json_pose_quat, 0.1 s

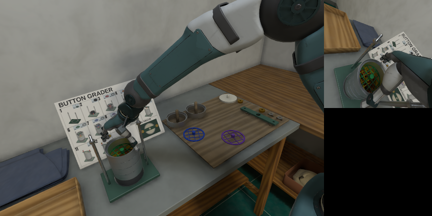R 644 164 170, 0 0 -100, 97 25 0, 96, tips 15 -24 116, 22 117 117, 4 118 118. Base. Camera 177 376 586, 63 -58 -51, -72 -68 -11
{"arm": {"position": [0.644, 0.164, 0.170], "rotation": [0.001, -0.613, -0.790, 0.002], "gripper": 0.096, "thumb": [0.015, -0.024, 0.116], "index": [0.022, 0.117, 0.117], "middle": [0.004, 0.118, 0.118]}, "base": [0.000, 0.000, 0.000]}

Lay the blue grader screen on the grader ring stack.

{"arm": {"position": [0.642, 0.158, 0.204], "rotation": [0.001, -0.618, -0.786, 0.002], "gripper": 0.095, "thumb": [0.015, -0.023, 0.117], "index": [0.022, 0.114, 0.119], "middle": [0.004, 0.115, 0.120]}}
